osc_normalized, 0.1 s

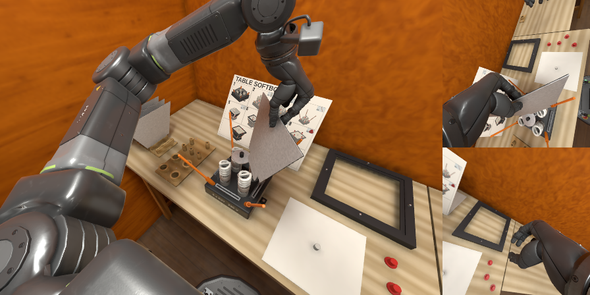R 426 -264 1141, 0 0 -100, 96 -27 0, 20, tips 15 29 124, 24 64 125, 6 64 125, -10 40 66, -21 40 59. L 411 93 1158, -16 18 -97, -66 72 23, 0, tips 14 -37 124, 24 -49 125, 6 -51 125, -10 -42 56, -22 -42 51. Base. Head 30 43. Camera 80 41 1394, 60 37 -71, 50 -86 -2

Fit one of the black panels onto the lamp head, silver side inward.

[0.003, -0.004, -0.002, 0.000, 0.000, 0.000, 0.59, 0.000, 0.000, 0.000, 0.000, 0.000, 0.000, 0.000, 0.000, 0.000, 0.000, 0.000, 0.000, 0.000, 0.000, 0.000, 0.005, -0.107, -0.083, 0.023, 0.008, -0.229, 1.00, 0.000, 0.000, 0.000, 0.000, 0.000, 0.000, 0.000, 0.000, 0.000, 0.000, 0.000, 0.000, 0.000, 0.000, 0.000, 0.000, 0.000, 0.000, 0.000, 0.000]
